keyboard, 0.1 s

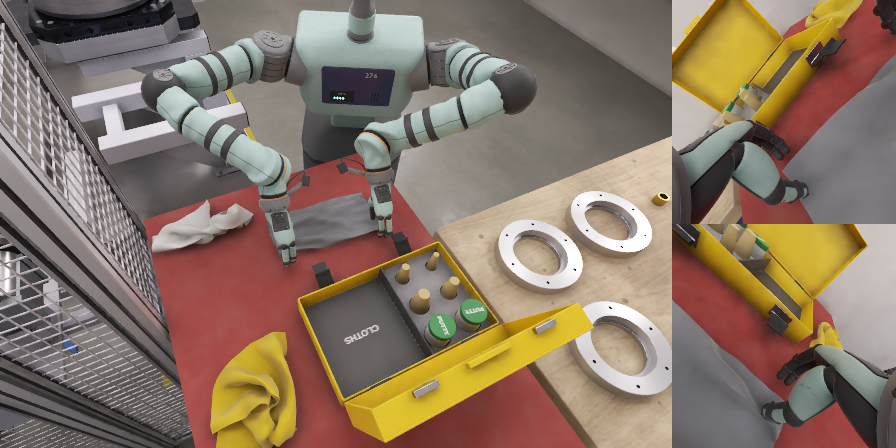R -88 770 484, 0 100 0, 23 0 -97, 35, tips 13 15 104, 18 62 106, 3 64 105. L 122 771 563, 0 100 0, -32 0 95, 41, tips 13 -11 104, 18 -65 105, 4 -65 105. Base. Camera 792, 2 81 59, 100 -3 0

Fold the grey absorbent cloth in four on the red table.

R> z2 L> z4 thumb 0 -1 0
